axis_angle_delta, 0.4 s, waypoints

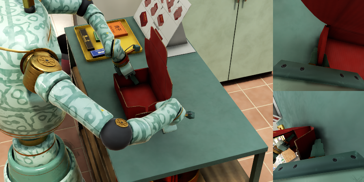R 483 -217 62, 6 63 -77, 4 -77 -63, 0. L 477 106 26, 44 -2 -90, -2 -100 1, 9. Base. Camera 42 -1409 1228, 22 75 -63, 96 -29 -2

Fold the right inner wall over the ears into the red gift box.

right position: 0.1 2.0 1.9; rotation: 0.96 -0.27 0.06 7.7; gripper: 2.5
left position: 0.0 0.1 -0.6; rotation: 0.40 -0.91 0.07 0.4; gripper: 0.0
base: 0.0 0.0 0.0
